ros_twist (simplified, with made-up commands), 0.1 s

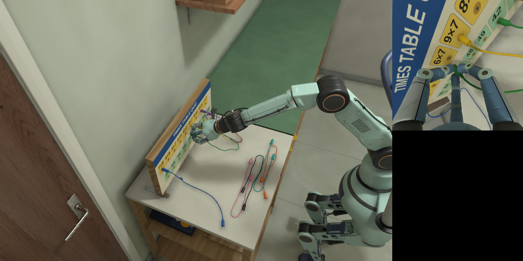R 708 178 189, 76 0 -65, -65 0 -76, 10, tips 0 -16 147, 11 1 145, -12 1 145. Base. Camera 259 963 1198, 33 -59 -73, -90 -43 -6

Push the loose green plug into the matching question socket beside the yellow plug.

twist: {linear: {x: 0.015, y: -0.010, z: -0.011}, angular: {x: 0.00, y: 0.05, z: -0.04}}
gripper: {position: 0.000}
thumb: {thumb_x: 0.000, thumb_y: 0.000, thumb_z: 0.000}
index: {index_x: 0.000, index_y: 0.000, index_z: 0.000}
middle: {middle_x: 0.000, middle_y: 0.000, middle_z: 0.000}
cmd_vel: {linear: {x: 0.000, y: 0.000}, angular: {z: 0.00}}
